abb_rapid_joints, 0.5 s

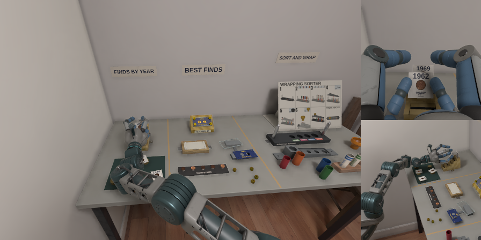R joints -26 -59 66 50 58 -21 157, 528 705 935, 83 54 9, 44 -56 -70, 53, tips 0 -36 158, 35 0 157, 0 37 158, -37 0 158. Torso joints 406. Base. Camera 20 204 1398, 75 38 -55, 45 -89 0
MoveAbsJ [-26.2,-59.3,66.1,50.2,57.5,-20.7,156.7], vmax, fine, tool0;
g_MoveTo 53.5;
Set_thumb [0.0,-35.7,157.7];
Set_index [35.3,0.0,157.2];
Set_middle [0.0,36.8,157.9];
Set_ring [-36.8,0.0,157.8];
Set_torso [405.8];
Set_base [0.0,0.0,0.0];

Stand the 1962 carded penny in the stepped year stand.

MoveAbsJ [-30.4,-52.1,71.5,44.2,56.7,-24.4,156.4], vmax, fine, tool0;
g_MoveTo 38.5;
Set_thumb [0.0,-35.9,157.7];
Set_index [35.6,0.0,157.3];
Set_middle [0.0,31.8,155.8];
Set_ring [-31.8,0.0,155.7];
